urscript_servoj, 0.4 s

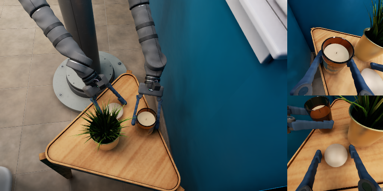R joints 7 -8 -21 52 13 -22 169, 517 32 499, 60 36 -72, 51 -86 0, 99. L joints 18 -4 9 38 84 -30 85, 625 132 528, 74 -40 -54, -47 -88 0, 79. Camera 906 -58 1317, -44 25 -86, 35 93 9
servoj([0.1308, -0.1463, -0.3705, 0.9064, 0.2191, -0.3777, 2.9463]) # right
rq_move(51) # right
servoj([0.3206, -0.0693, 0.1632, 0.6552, 1.4683, -0.5235, 1.4873]) # left
rq_move(92) # left

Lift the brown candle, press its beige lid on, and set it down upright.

rq_move(147) # right
servoj([0.3210, -0.0691, 0.1633, 0.6546, 1.4686, -0.5243, 1.4873]) # left
rq_move(113) # left
